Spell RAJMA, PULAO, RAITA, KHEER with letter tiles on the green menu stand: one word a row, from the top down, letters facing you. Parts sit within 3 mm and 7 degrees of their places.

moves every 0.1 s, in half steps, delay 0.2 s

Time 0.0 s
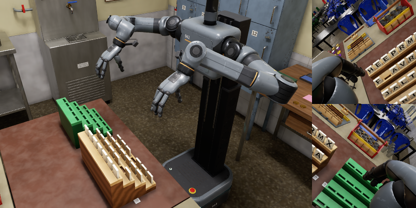C534 R446661554500600500419501442096t517487622i529606624m506607625r482607621e461631656 L511645462500600500581501558096t517513622i529394623m506393625r482393621e616631468

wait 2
Rr501490501
Rr504458495
Rr505437468
Rr504449449
Rr501477454
hold
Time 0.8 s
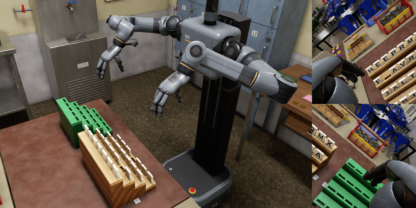C534 R446661554500600500419501442096t517487622i529606624m506607625r487543591e461631656 L511645462500600500581501558096t517513622i529394623m506393625r482393621e616631468

Rr500500492
hold
R500498500t500506502i499494501m500494500
R500496500t500511502i499489501m500488500
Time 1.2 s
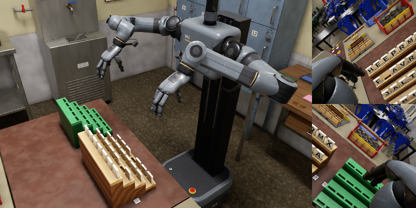C534 R446661554500600500419501442096t517487622i529606624m506607625r487540567e461631656 L511645462500600500581501558096t517513622i529394623m506393625r482393621e616631468

Rt500512502i499488501m500488500
Rt500511500i499488500m500488500
Rt500509500i499488500m500488500
Rt500509500i499489500m500488500
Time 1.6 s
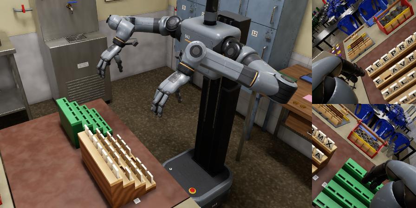C534 R446660554500600500419501442079t517499624i528594625m506595625r487540567e461631656 L511645462500600500581501558096t517513622i529394623m506393625r482393621e616631468

Rt500511500i499489500m500488500
Rt500510500i499488500m500488500
Rt500509500i499488500m500488500 B500500503
Rt500509500i499487500m500488500 B499500512
